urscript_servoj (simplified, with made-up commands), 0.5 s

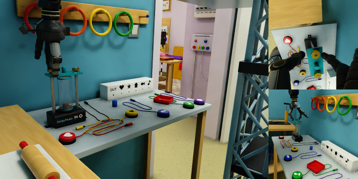R joints -26 54 19 110 119 -26 -69, 554 390 233, 14 -4 -99, 95 -28 15, 51, tips 0 -38 176, 30 125 157, 0 36 178, -30 125 157. Torso joints 773. Camera -216 812 370, 63 -73 -25, -75 -66 3
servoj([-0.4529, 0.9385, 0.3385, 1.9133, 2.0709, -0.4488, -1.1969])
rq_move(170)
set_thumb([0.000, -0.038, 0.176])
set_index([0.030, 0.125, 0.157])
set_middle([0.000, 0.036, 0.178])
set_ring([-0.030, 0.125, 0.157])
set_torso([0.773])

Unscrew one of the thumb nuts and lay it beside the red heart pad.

servoj([-0.3229, 0.9790, 0.4455, 1.8391, 2.2976, -0.5247, -1.1966])
rq_move(206)
set_thumb([0.000, -0.025, 0.176])
set_index([0.030, 0.124, 0.158])
set_middle([0.000, 0.022, 0.177])
set_ring([-0.030, 0.124, 0.158])
